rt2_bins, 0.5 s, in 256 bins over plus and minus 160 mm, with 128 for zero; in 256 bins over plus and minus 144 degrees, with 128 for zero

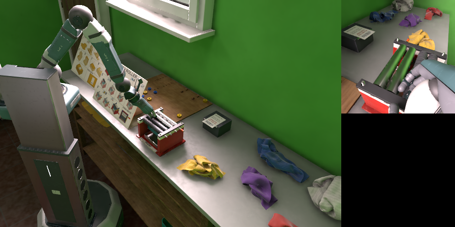R 143 -482 988, 52 -15 -84, -60 -76 -24, 15, tips 17 26 107, 17 68 108, 6 44 75. Base. Camera -1051 -747 1890, 80 11 -59, 15 -99 2

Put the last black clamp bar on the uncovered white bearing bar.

0 107 99 154 132 131 130 215 128 128 128 128 128 128 128 128 127 128 128 128
